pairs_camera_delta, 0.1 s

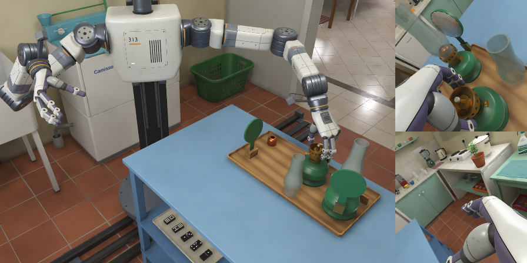R -358 -77 996, 85 53 8, -30 60 -74, 96, tips 15 -12 123, 21 106 124, 4 106 125, -13 107 122, -28 104 102. L 417 62 1225, 0 80 60, -35 -56 75, 64, tips 15 -7 124, 24 -87 125, 6 -87 125, -10 -40 65, -22 -39 58. Base. Camera 1729, 0 -81 -59

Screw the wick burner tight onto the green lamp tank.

R: position x=+0 y=+0 z=+0 | L: position x=+0 y=+1 z=-1 rotation rx=-0.3 ry=-19.2 rz=-14.5 grip=+1 thumb thumb_x=+0 thumb_y=+0 thumb_z=+0 index index_x=+0 index_y=+0 index_z=+0 middle middle_x=+0 middle_y=-1 middle_z=+0 ring ring_x=+0 ring_y=+0 ring_z=+1 little little_x=+0 little_y=+0 little_z=+1 | base forward=+0 left=+0 turn_left=+0.0
